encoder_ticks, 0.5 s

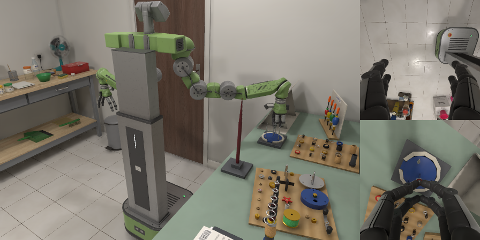R joints 61 30 46 26 45 -127 -47, 350 -691 107, 1 -1 -100, 86 51 0, 2, tips 18 -8 145, 18 9 145, -18 5 145, -18 -6 145. L joints 99 -53 86 83 114 155 104, 35 475 100, 0 0 -100, 0 -100 0, 126, tips 18 74 147, 18 -74 147, -18 -74 147, -18 74 147. Torso joints 691. Base. Camera -1179 -1042 820, 75 52 -41, 57 -82 -3
2747,2393,2573,2340,2562,602,1514,2,18,-8,145,18,9,145,-18,5,145,-18,-6,145,3176,1448,3022,2988,3339,3816,3236,126,18,74,147,18,-74,147,-18,-74,147,-18,74,147,691,0,0,2048

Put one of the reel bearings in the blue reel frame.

2747,2391,2528,2353,2533,651,1483,0,18,-2,143,18,-3,141,-18,-5,140,-18,4,141,3173,1438,3028,2995,3336,3819,3235,126,18,74,147,18,-74,147,-18,-74,147,-18,74,147,690,0,0,2048
